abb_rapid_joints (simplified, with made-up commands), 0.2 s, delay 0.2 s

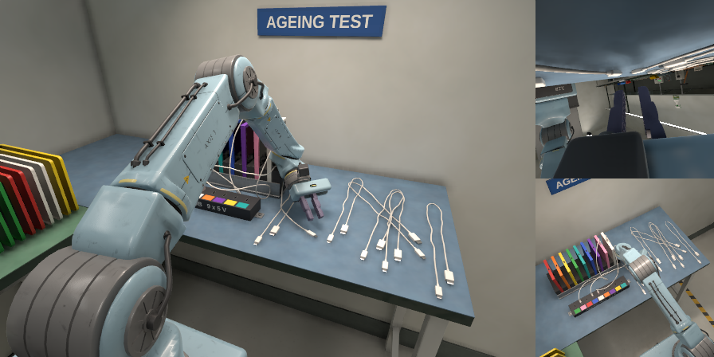R joints -8 62 -13 79 -56 101 -65, 558 -105 842, -60 -57 -57, 69 -72 0, 18. Torso joints 496. Camera -77 -248 1271, 82 34 -45, 38 -92 0
MoveAbsJ [-7.9,61.5,-13.2,78.7,-56.5,100.5,-64.8], v10, fine, tool0;
g_MoveTo 17.7;
Set_torso [496.2];

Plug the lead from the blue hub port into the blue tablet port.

MoveAbsJ [-8.4,59.9,-12.8,83.1,-56.9,95.7,-62.3], v100, fine, tool0;
